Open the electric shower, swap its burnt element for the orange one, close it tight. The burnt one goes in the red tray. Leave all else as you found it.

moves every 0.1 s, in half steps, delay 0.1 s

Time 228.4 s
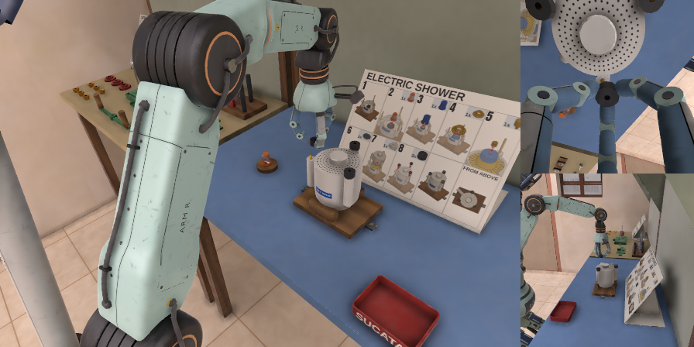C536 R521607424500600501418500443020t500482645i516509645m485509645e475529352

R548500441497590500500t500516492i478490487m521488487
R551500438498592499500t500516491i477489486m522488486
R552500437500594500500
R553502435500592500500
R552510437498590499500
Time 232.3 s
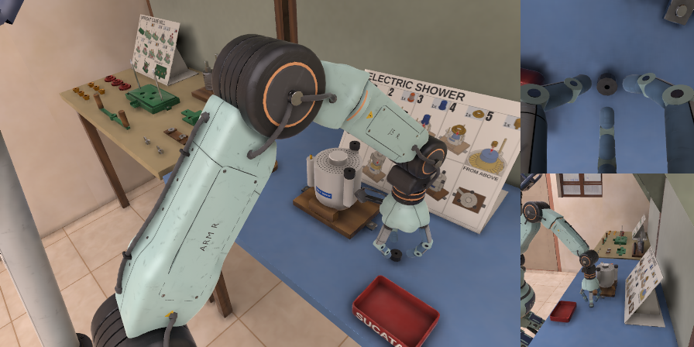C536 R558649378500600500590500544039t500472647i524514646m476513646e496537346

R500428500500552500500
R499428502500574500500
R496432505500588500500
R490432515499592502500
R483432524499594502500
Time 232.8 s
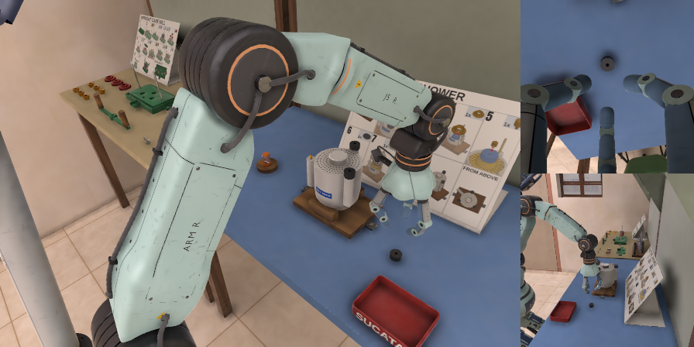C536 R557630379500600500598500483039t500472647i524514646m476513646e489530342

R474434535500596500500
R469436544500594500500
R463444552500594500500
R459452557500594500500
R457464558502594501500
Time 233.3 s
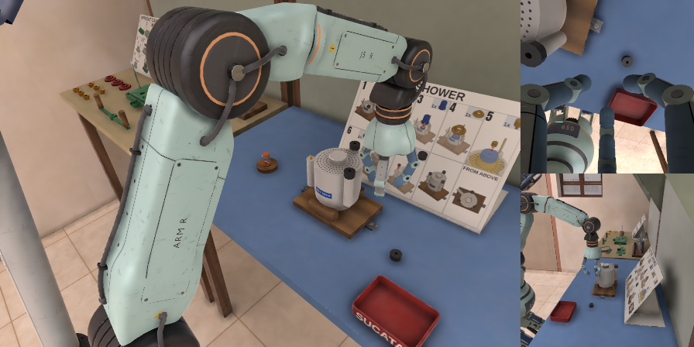C536 R549613391501600500547500412039t500472647i524514646m476513646e482527341

R457474558502596501500
R463488552502592501500
R468500546500586500500
R475514534500568500500
R484526523502546501500
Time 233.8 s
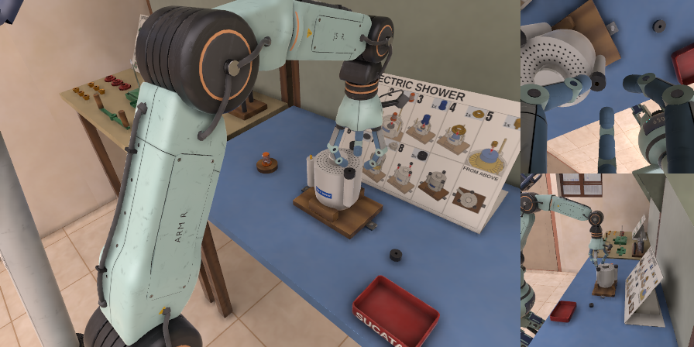C536 R538608405500600500465500406039t500472647i524514646m476513646e479527345

R493538512502524501500
R496542505500508500500
R499534502
R500524500
hold
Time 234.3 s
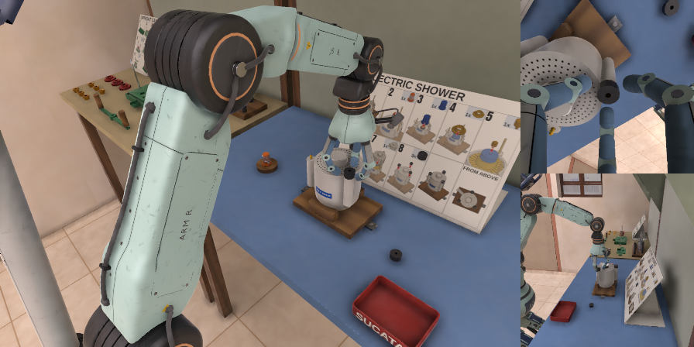C536 R537618407500600500450500413039t500472647i524514646m476513646e480529348

hold
hold
R500500500500498500500t500512500i490494500m510495500
R500502500500494500500
R500502500500492500500t500506500i493496500m507496500
R500500500500494500500t500504498i494496497m506496497
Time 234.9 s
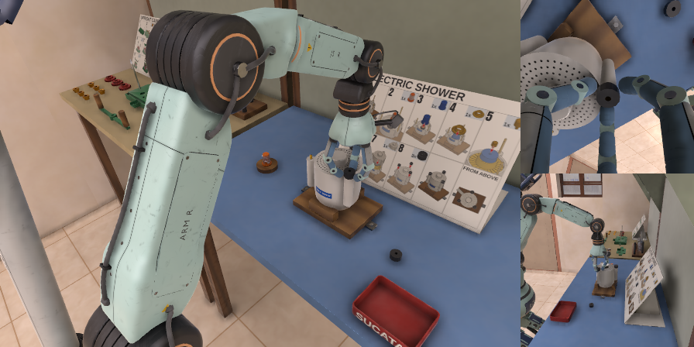C536 R537619407500600500452500412024t500481647i517510647m482510647e480529348

R500500500500494500500t500512493i485491490m516491490
R500500500500486500500t500519489i476486483m525487483
R500498500500450500500t500513493i483490489m519491489
R500498500500412500500t500512494i484491491m517491491
R500498500500396500500t500513494i483490490m518491490
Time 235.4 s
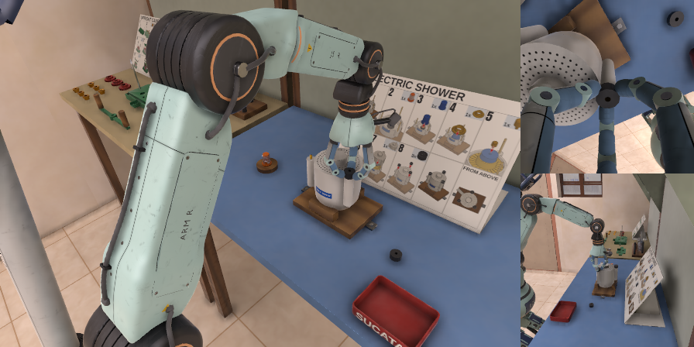C536 R537619407500600500471500404019t500483645i515509645m484509646e480529348

R501498498500392500500t500515492i481488488m521489488
R501498498500392500500t500517491i478487486m524488485
R501498498500394500500t500518490i477487485m525488484
R501498498500394500500
R501498498500394500500i478487485
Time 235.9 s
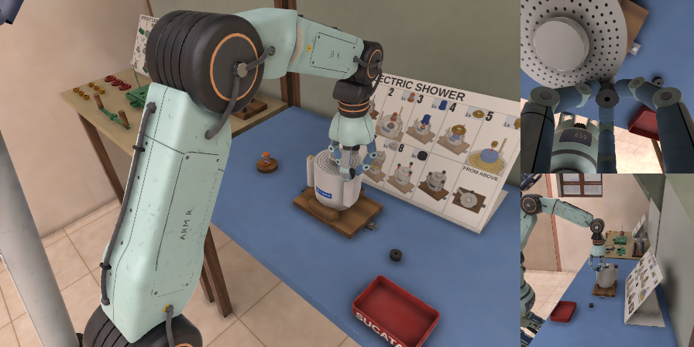C536 R537619407500600500566500425019t500483646i515509645m483508646e480529348

R501498498500392500500
R503498500500392500500
R503498500500392500500
R503498500500394500500
R503498500500392500500
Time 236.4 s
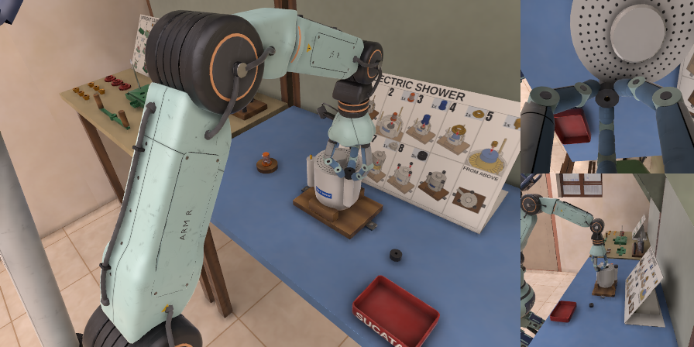C536 R536619407500600500598500517019t500483646i515508645m484508645e480529348

R503498500500392500500
R503498500500394500500
R503498500500394500500
R502498501500392500500
R502498501500392500500
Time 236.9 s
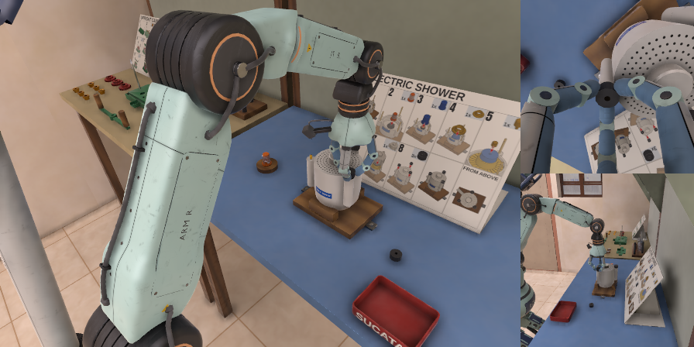C536 R537619407500600500536500593019t500483646i516508645m485509645e480529348

R502498501501392498500
R502498501501390498500i476488485m523488485
R502498501500394500500
R502498501500392500500
R502498501500392500500
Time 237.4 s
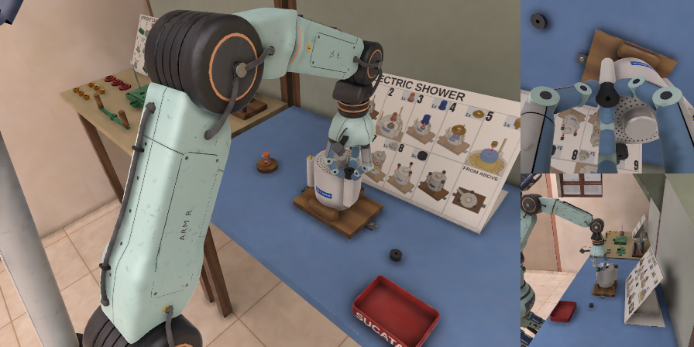C536 R537619407500600500439500579019t500483645i516508646m485509645e480529348

R502498501500394500500
R502498501500392500500
R500498500500392500500
R500498500500392500500
R500498500500398500500
